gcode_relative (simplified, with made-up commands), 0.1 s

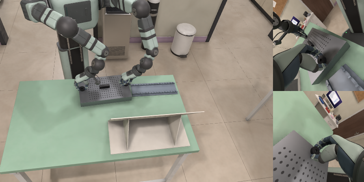R 383 -98 58, 1 0 -100, -39 -92 0, 22, tips 13 20 105, 19 56 105, 4 55 105, -8 37 46. L 451 151 58, 0 -1 -100, 37 93 -1, 23, tips 12 -20 105, 20 -56 105, 5 -56 106, -8 -36 47. Base. Camera 1203 -308 1048, -52 38 -77, 48 87 11

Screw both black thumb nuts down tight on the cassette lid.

T1 G91 G1 X0.1 Y0.1 Z0.9 A0.0 B0.0 C0.0 S8.3
T1 M100 (thumb) -0.9 -9.0 3.0
T1 M100 (index) 0.0 4.0 1.0
T1 M100 (middle) -1.0 4.0 1.0
T2 G91 G1 X0.0 Y0.2 Z1.1 A0.1 B0.1 C0.3 S8.8
T2 M100 (thumb) -0.3 6.9 2.0
T2 M100 (index) 1.0 -3.9 1.0
T2 M100 (middle) 0.0 -5.1 2.0
